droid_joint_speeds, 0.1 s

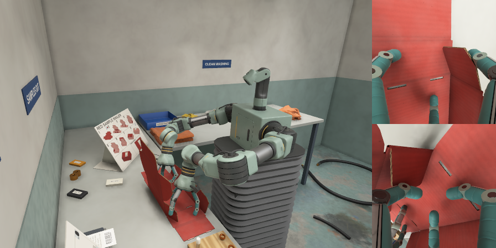R joints 69 30 -74 105 -138 88 20, 523 -34 34, 22 38 -90, -86 -36 -36, 44, tips 0 -29 135, 26 15 133, -26 15 133. L joints 92 30 -107 116 -151 110 95, 495 176 32, 31 28 -91, 68 60 42, 122, tips 0 69 147, 59 -35 147, -59 -34 147. Torso joints 296. Base. Camera 719 945 701, -29 -90 -33, -95 30 2

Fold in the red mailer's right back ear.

[0.22, 0.31, 0.13, 0.29, 0.26, 0.20, -0.08, 0.69, 0.000, 0.000, 0.000, 0.000, 0.000, 0.000, 0.000, 0.000, 0.000, 0.00, 0.00, 0.00, 0.00, 0.00, 0.00, 0.00, 0.11, 0.000, -0.010, 0.006, 0.000, 0.000, 0.000, 0.000, 0.000, 0.000, 0.000, 0.000, 0.000, 0.00]
